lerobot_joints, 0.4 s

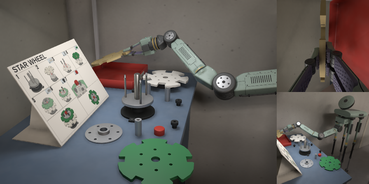R joints -7 73 48 65 -6 -62 -133, 1074 -187 1007, 95 0 -32, -32 0 -95, 10. Torso joints 609. Base. Camera 616 1149 1380, 26 -88 -39, -96 -28 -1
{"j1.pos": -6.5, "j2.pos": 72.6, "j3.pos": 47.6, "j4.pos": 64.9, "j5.pos": -5.7, "j6.pos": -61.5, "j7.pos": -133.0, "grip.pos": 8, "t1.pos": 608.9, "forward.pos": 0.0, "left.pos": 0.0, "turn_left.pos": 0.0}

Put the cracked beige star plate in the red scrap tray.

{"j1.pos": -7.1, "j2.pos": 71.4, "j3.pos": 48.4, "j4.pos": 65.5, "j5.pos": -5.1, "j6.pos": -60.6, "j7.pos": -133.8, "grip.pos": 0, "t1.pos": 608.7, "forward.pos": 0.1, "left.pos": 0.0, "turn_left.pos": 0.0}
